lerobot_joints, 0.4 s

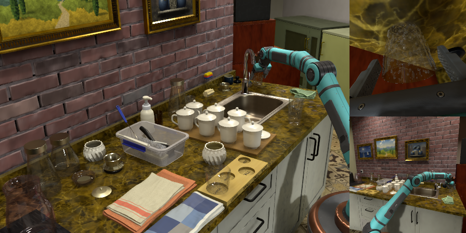R joints 79 42 53 0 53 0, 272 -1085 847, 10 -52 -85, 98 19 0, 92. Base. Camera 949 1228 1549, -3 -92 -38, -100 5 -5
{"j1.pos": 79.1, "j2.pos": 42.3, "j3.pos": 52.9, "j4.pos": 0.4, "j5.pos": 52.7, "j6.pos": -0.4, "grip.pos": 84, "forward.pos": 0.0, "left.pos": 0.0, "turn_left.pos": 0.0}

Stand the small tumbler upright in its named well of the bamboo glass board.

{"j1.pos": 79.0, "j2.pos": 42.8, "j3.pos": 52.4, "j4.pos": 0.4, "j5.pos": 52.7, "j6.pos": -0.3, "grip.pos": 83, "forward.pos": 0.1, "left.pos": 0.2, "turn_left.pos": 0.0}
